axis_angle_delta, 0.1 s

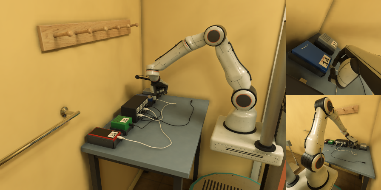R 617 -135 39, -1 -2 -100, 8 -100 2, 0, tips 26 53 154, 27 81 156, 9 64 89, -15 61 79, -31 59 72. Base. Camera 70 1157 620, 42 -83 -36, -89 -45 -2

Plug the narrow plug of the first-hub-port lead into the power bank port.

position: 0.3 0.1 0.0; rotation: 0.13 -0.99 0.08 0.1; thumb: 0.3 1.6 -0.9; index: 0.1 -1.4 -0.8; middle: 0.0 0.0 0.0; ring: 0.0 0.0 0.0; little: 0.1 -0.1 0.1
base: 0.0 0.0 0.0
